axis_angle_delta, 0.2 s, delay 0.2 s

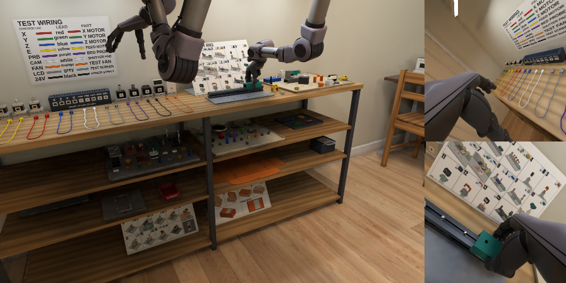R 554 -363 904, 0 0 -100, 97 -26 0, 35, tips 15 22 124, 23 71 126, 5 71 125, -12 42 56, -28 39 51. L 472 334 1141, 12 23 -97, -62 -74 -25, 96, tips 15 12 123, 26 -105 124, 5 -106 125, -16 -106 122, -40 -102 103. Base. Camera -585 714 1236, 75 -53 -39, -59 -81 -5

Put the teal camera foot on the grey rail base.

right position: 0.0 0.0 -1.8; gripper: 2.0; thumb: 0.4 3.4 -1.3; index: -0.2 -2.0 -0.5; middle: 0.0 -1.8 -0.6; ring: 0.0 -0.1 0.0; little: 0.0 0.0 0.0
base: 0.0 0.0 0.0
